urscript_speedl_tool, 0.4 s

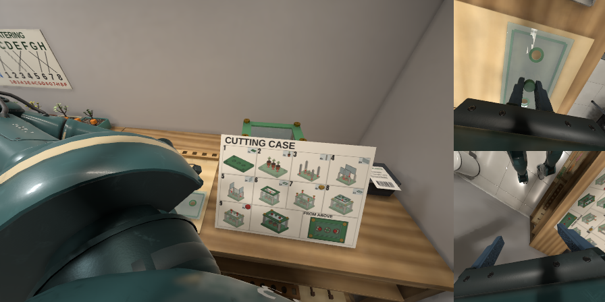R 315 159 -4, 0 100 0, -61 0 80, 110. L -176 505 370, 0 100 0, -14 0 -99, 22. Base. Head 53 38. Camera 543, 0 62 78, 100 0 0

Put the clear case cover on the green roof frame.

speedl(in_tool([0.000, 0.000, 0.000, 0.00, 0.00, 0.00]), a=5) # right
rq_move(0) # right
speedl(in_tool([0.000, 0.000, -0.025, 0.00, 0.00, 0.00]), a=5) # left
rq_move(221) # left
set_base([0.000, 0.000, 0.000])
set_head([0.00, 0.00])
